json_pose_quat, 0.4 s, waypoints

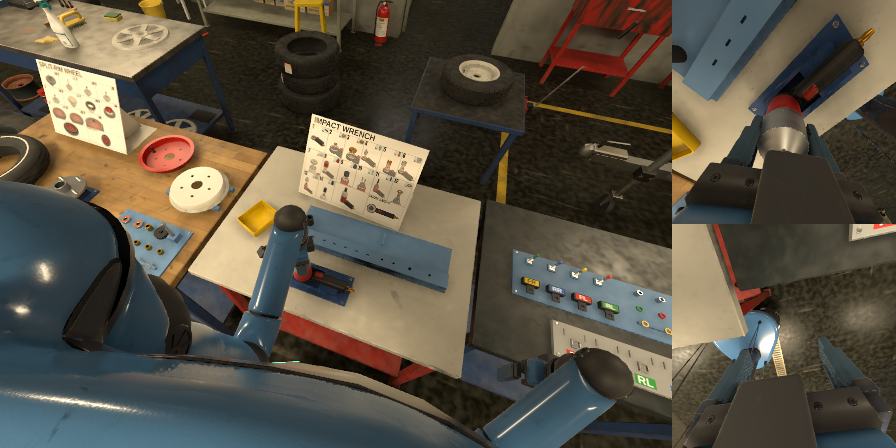R 292 -366 976, 0 0 -100, 0 -100 0, 94. L 406 257 951, 0 0 -100, -83 -55 0, 59. Base. Camera 90 35 1723, 52 18 -83, 34 -94 1
{"right": {"position": [0.292, -0.366, 0.976], "rotation": [0.000, 1.000, 0.000, 0.000], "gripper": 0.094}, "left": {"position": [0.406, 0.257, 0.951], "rotation": [0.001, 0.881, -0.473, 0.001], "gripper": 0.059}, "base": [0.000, 0.000, 0.000]}

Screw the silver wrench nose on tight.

{"left": {"position": [0.406, 0.258, 0.951], "rotation": [0.001, 0.591, -0.807, 0.001], "gripper": 0.049}}
